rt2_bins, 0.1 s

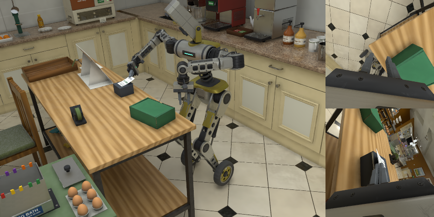R 309 -426 904, 76 59 -27, 37 -6 93, 0. L 441 272 962, 0 0 -100, 61 -79 0, 36. Base. Camera 1568 1429 1781, -57 -68 -46, -74 67 -8

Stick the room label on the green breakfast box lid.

0 129 126 137 127 132 128 254 128 128 128 128 128 128 173 128 128 128
